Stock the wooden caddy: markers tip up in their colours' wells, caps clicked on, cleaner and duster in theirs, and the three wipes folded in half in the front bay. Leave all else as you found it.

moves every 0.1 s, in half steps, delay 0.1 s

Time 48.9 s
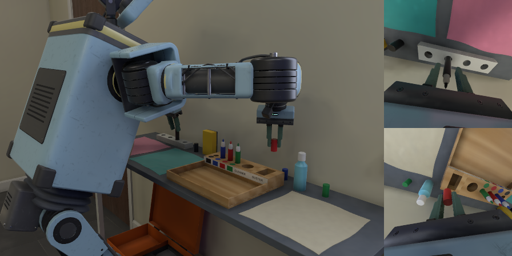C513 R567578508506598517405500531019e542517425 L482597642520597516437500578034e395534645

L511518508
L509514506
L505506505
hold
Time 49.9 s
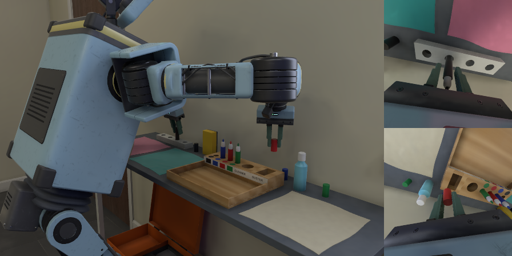C513 R567578508506598517405500531019e542517425 L484601644520597516437500578027e398536644

hold
L500500500500500500492
hold
hold
L500500500500500500504
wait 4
L500490500
L500478500
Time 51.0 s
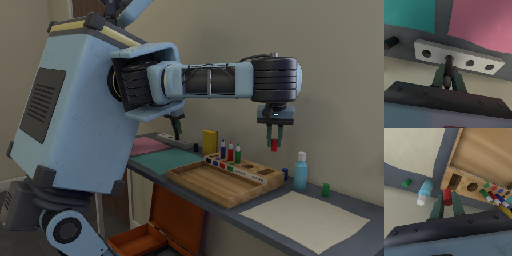C513 R567578508506598517405500531019e542517425 L484601644520597516437500578019e398536644

L500462500
L501454496
L497450487
L491450472500502500500
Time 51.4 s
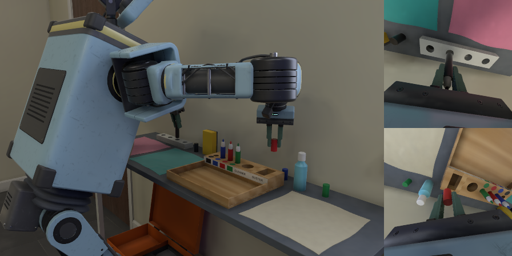C513 R567578508506598517405500531019e542517425 L484592643520597516437500578019e397533645

L484460448500508500500e491478504
L478474428500510500500
L479484420498510502500
L492486419498512502500
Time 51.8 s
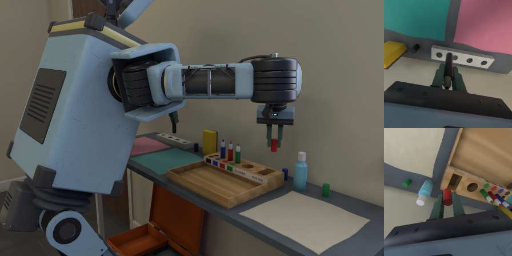C513 R567578508506598517405500531019e542517425 L481584631521596516442500581019e396529646

L514492419500520500500
L537498420500526500500
L549502422500528500500
L554502423500528500500
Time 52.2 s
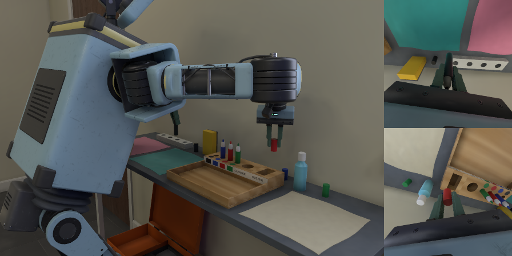C513 R567578508506598517405500531019e542517425 L485583613523597512455500590019e403530645

L554502423500528500500
L554500423498528500500
L554500423498528500500e574498468
L554502425500526500500e572496466
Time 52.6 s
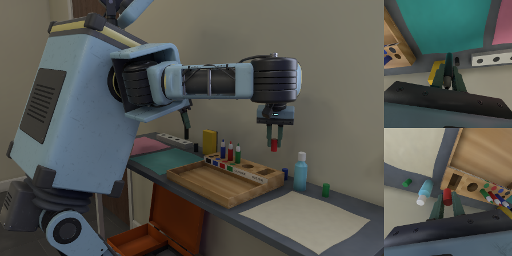C513 R567578508506598517405500531019e542517425 L498583596525597506476500597019e420531640

L554502423500528498500
L554502423500528500500
L554500425500526500500
L552504425500526500500
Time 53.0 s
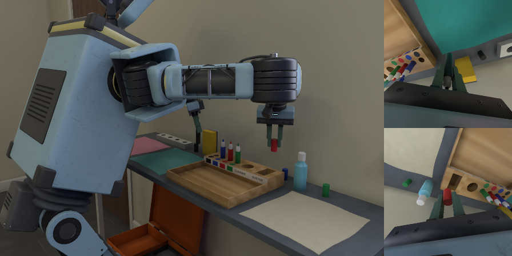C513 R567578508506598517405500531019e542517425 L510583579525597501496500600019e436531631

L549508430500520498500
L545512440500512498500
L539514451
L531512459498502500500
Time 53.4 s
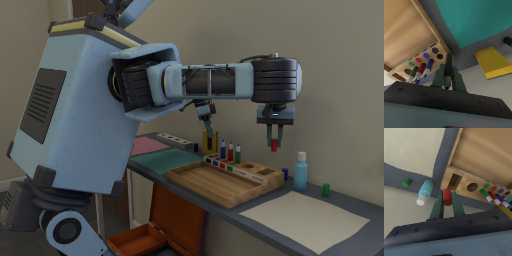C513 R567578508506598517405500531019e542517425 L521585565525597498509500600019e449532620

L522510470498502500500
L516506481500502500500
L508504489
hold
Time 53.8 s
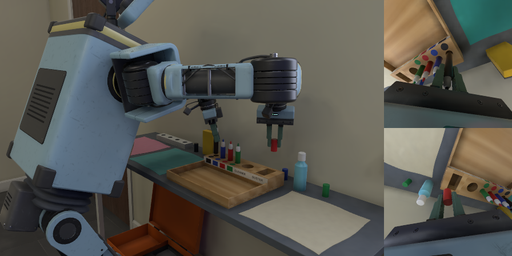C513 R567578508506598517405500531019e542517425 L525587559525597497511500599019e455533614

L500500500
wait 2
L500506502
L500512502
L500520500
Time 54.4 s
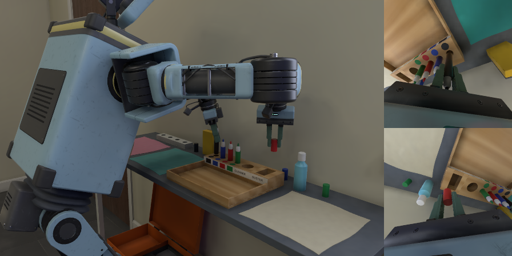C513 R567578508506598517405500531019e542517425 L525588559525597497511500599019e455533613

L500524500
L498526500
L500526500
L500526500
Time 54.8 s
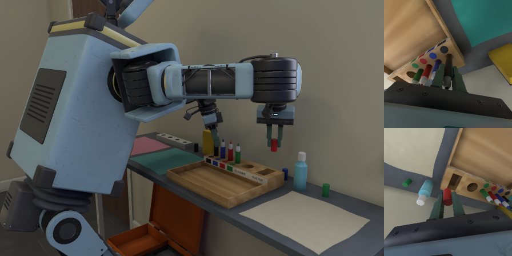C513 R567578508506598517405500531019e542517425 L525593559525597497511500599019e455536613

L500524500
L500520500
L500514500
L500508500
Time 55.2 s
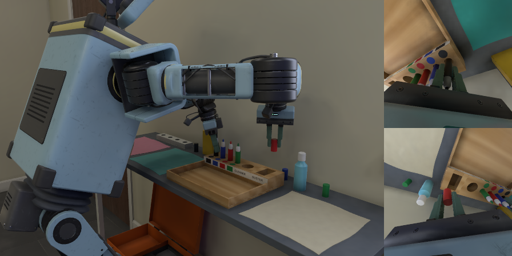C513 R567578508506598517405500531019e542517425 L525598559525597497511500599019e454539613

hold
hold
hold
L500500500500500500512
hold
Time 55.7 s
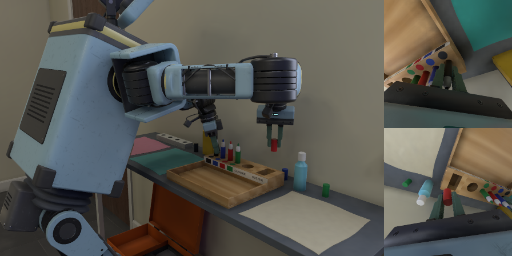C513 R567578508506598517405500531019e542517425 L525599559525597497511500599019e454539612

hold
hold
hold
hold
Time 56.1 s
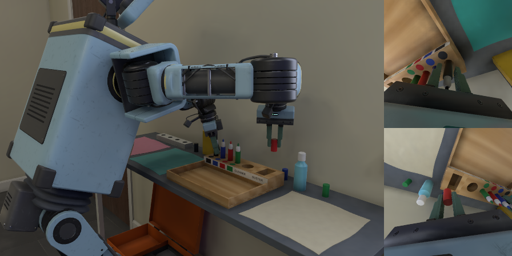C513 R567578508506598517405500531019e542517425 L525599559525597497511500599031e454539612

R495500505 L498488500
R492500511500498500500 L498476500
R486498520500496500500e506484511 L498460500
R481498525500496500500e510476522 L496448501
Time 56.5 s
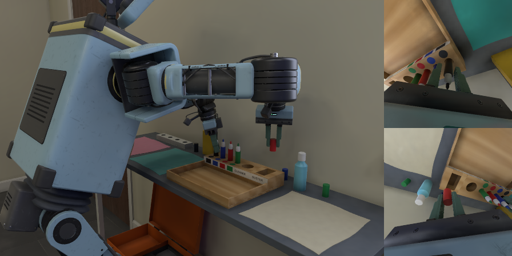C513 R566578509506598517405500530019e543517425 L525597559525597497510500599031e454538613

R475498532500496500500e511476525 L490440510
R472500535500496500500 L483446521
R472494539500494500500 L478458540500498502500
R470496539500494500500 L470476555499496504503
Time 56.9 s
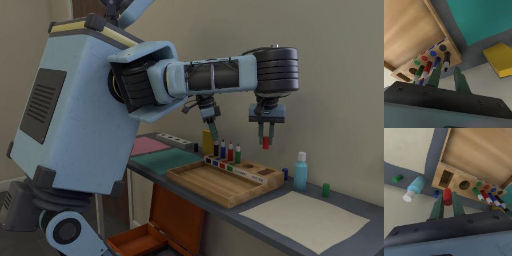C513 R561577515505598517404500527019e545512431 L523585561525597497510500599031e453532616

R469498541500494500500 L466492569501496506500
R469498541500494500500 L462500576501496506505
R470498539 L462504578501494504500
R470498539500496500500e510494539 L462504578501494504500
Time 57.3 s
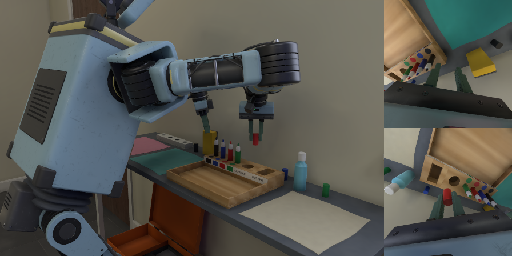C513 R554577524504598517403500523019e548509439 L515582576522598498507500600036e444530626

R470498539500494500500e510498539 L462506578501496506500
R469498541502494500500e509496537 L464510576501496506500
R469498541502494500500e508494540 L471522572499496504500
R470498539500494500500e507496544 L479534565500496502503
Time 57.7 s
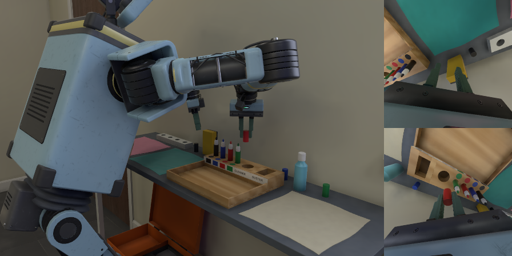C513 R547576533504598517402500519019e550508447 L507583593518598499504500600036e431529634

R470500537500494500500 L488548559
R474498538500494500500 L497552555502500500500
R477506532500492502500 L499558545
R480506529500494500500 L501546537
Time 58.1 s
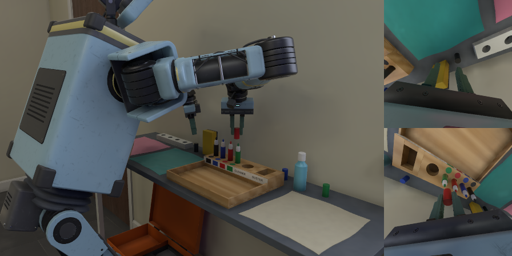C513 R540576541503598517401500514019e551507457 L504593606517598499502500600039e424534638

R485504522500496500500 L501534527
R489502512 L500524518
R495500505500498500500 L500512510
L500504502
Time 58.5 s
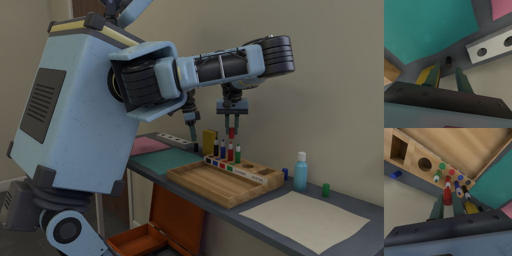C513 R536577546502598517401500511019e551506462 L504601612517598500502500600039e422537638

R500500500
hold
R500502500
R500504500
R500508500
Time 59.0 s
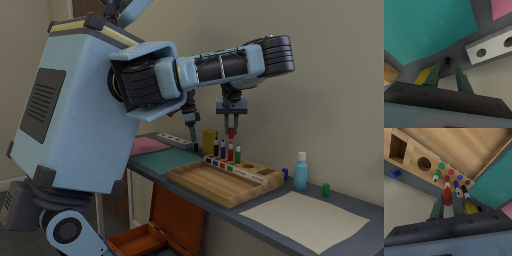C513 R536577546502598517401500510019e551506463 L504602613517598500502500600039e422537638

R500514500
R500520500
R502522500
R500522500
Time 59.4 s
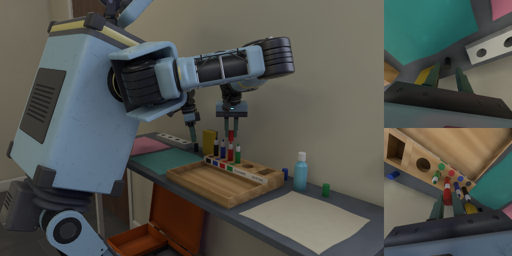C513 R536580546502599517401500510019e551507463 L504602613517598500502500600039e422537638

R500522500
R500522500
R500520502e501502506
R500520500e498492508
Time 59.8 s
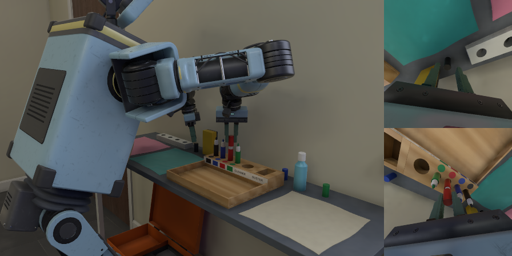C513 R536585546502599517401500510019e552509464 L504601613517598500502500600039e422537638

R500516500e499494506
R500514500e502506502
Re502506500
R500514498
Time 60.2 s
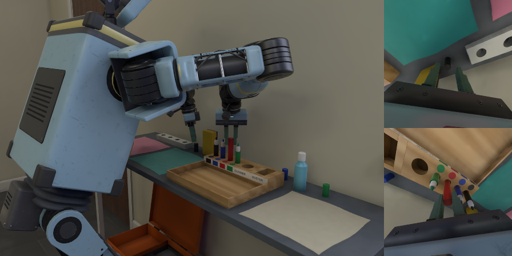C513 R536587546502598518401500510019e552508465 L503602612517598500502500600039e422537638

hold
hold
R502516498
R502518498
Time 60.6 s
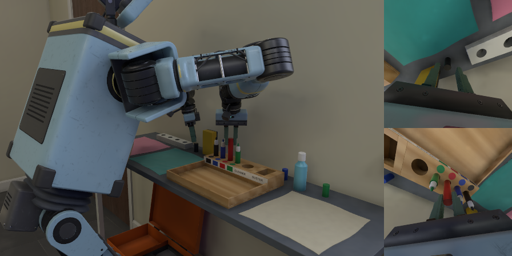C513 R536587546502598517401500510019e551508466 L503601613517598500502500600039e422537638

R502522498
R502524500
hold
hold
hold
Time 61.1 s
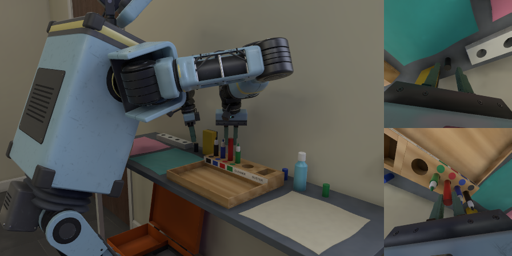C513 R536587546502598517401500510019e551508466 L503601612517598500502500600039e422537638

R502528498
R502530498
R500534498
R500536498
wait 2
R503530496
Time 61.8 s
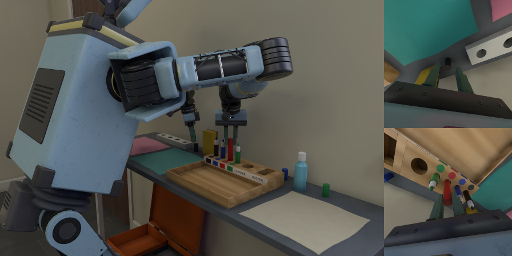C513 R536587547503598518401501510019e551508466 L503601612517598500502500600039e422537638

R503524496
R501516496
R501506496
R500498498
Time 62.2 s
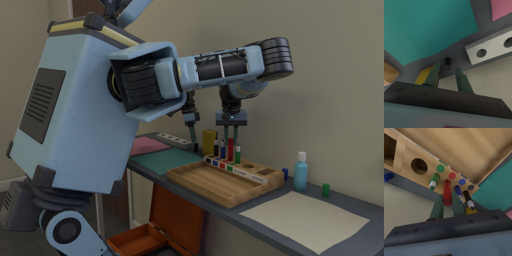C513 R536587546502598518401500510019e551508465 L503602613517598500502500600039e422538638

R500490498
R500484498
R500484498
hold
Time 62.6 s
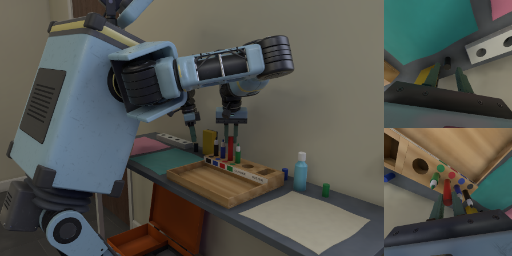C513 R536585546502598518401500510019e551506465 L504601613517598500502500600039e422537638

hold
hold
R500506500
R500512500e502510502
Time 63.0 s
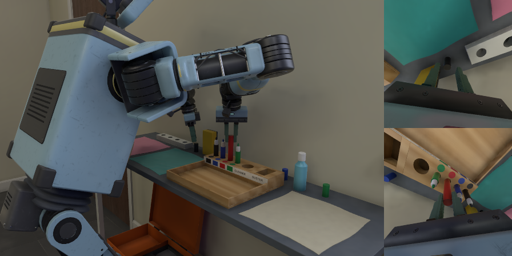C513 R536584546502598517401500510019e551506465 L504601613517598500502500600039e422537638

R500514500e502512500
R502514500e502510500
R500510500
hold
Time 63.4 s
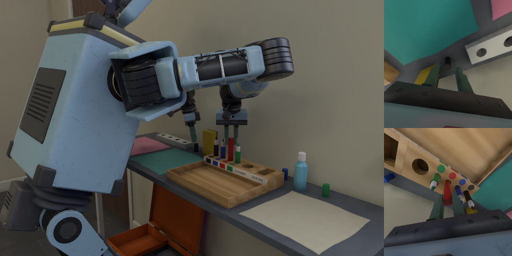C513 R536587546502598517401500510019e551508465 L504602613517599500502500600039e422537638

hold
hold
R500500500500500500513
R500500500
L500500500
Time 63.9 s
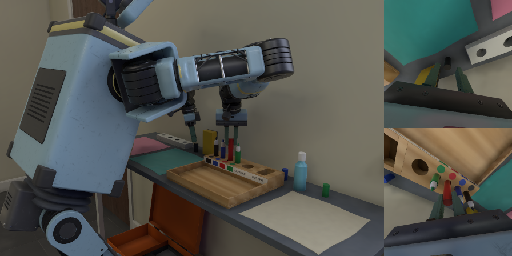C513 R536587546502598517401500510022e552508465 L504601613517598500502500600039e422537638

hold
hold
hold
hold
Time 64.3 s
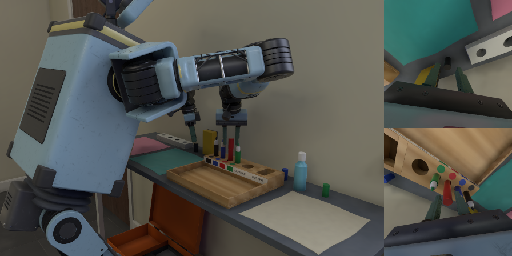C513 R536587546502598517401500510032e551508465 L504601613517598500502500600039e422537638

hold
hold
hold
hold
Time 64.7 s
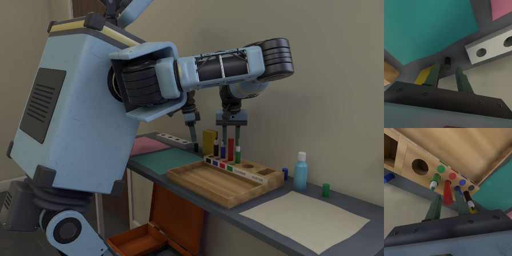C513 R536587546502598517401500510032e551508465 L504601613517598500502500600039e422537638

hold
R500488500
R500474498
R501458496
R503448495500502500500
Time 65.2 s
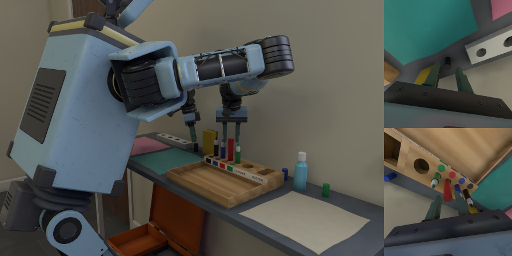C513 R536583546502599517401500510032e551506465 L504601613517598500502500600039e422537638

R517452485500508500500
R534466474500514500503e495492462
R554486464500522500500e499508455
R568504455500528500500
